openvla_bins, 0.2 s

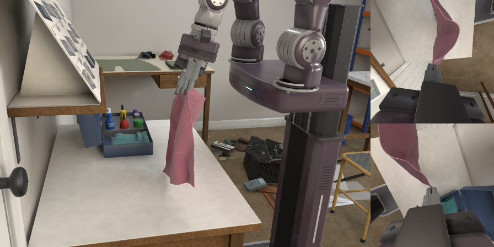R -19 -101 1141, -37 93 -6, -91 -38 -15, 2. L 9 -102 942, -27 93 26, 95 30 -9, 2. Base. Camera 574, 3 -94 -35

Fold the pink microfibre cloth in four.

131 120 131 140 127 119 0 135 132 127 130 116 121 2 128 128 128
